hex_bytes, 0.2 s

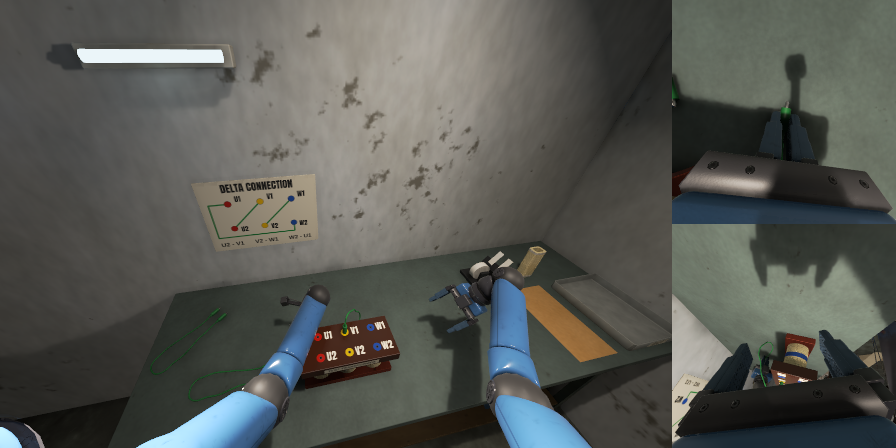R 352 688 486, -57 81 9, 34 34 -88, 94. L -147 822 529, -41 91 12, 29 0 96, 13. Base. Camera 839, 0 56 83, 100 0 0

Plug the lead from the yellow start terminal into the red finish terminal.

80080080080080080000085686575F7A1778793FF2800800800
